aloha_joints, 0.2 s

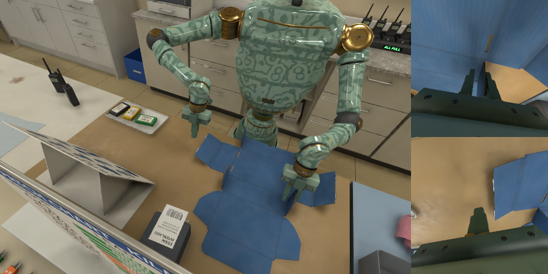R joints 81 62 -99 122 80 -83 95, 425 -273 73, 24 -2 -97, 6 100 -1, 0. L joints 44 16 -39 84 57 -104 61, 577 142 33, 34 -5 -94, 12 99 -1, 22. Torso joints 334. Base. Camera 1026 -59 717, -67 -18 -72, -30 95 4
[0.764, 0.272, -0.682, 1.461, 0.996, -1.814, 1.073, 0.20, 1.405, 1.080, -1.724, 2.137, 1.404, -1.455, 1.659, 0.00, 0.334, 0.000, 0.000, 0.000]

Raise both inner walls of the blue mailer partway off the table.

[0.699, 0.313, -0.669, 1.583, 1.025, -1.878, 1.130, 0.28, 1.391, 1.074, -1.727, 2.141, 1.370, -1.448, 1.687, 0.00, 0.334, 0.000, 0.000, 0.000]
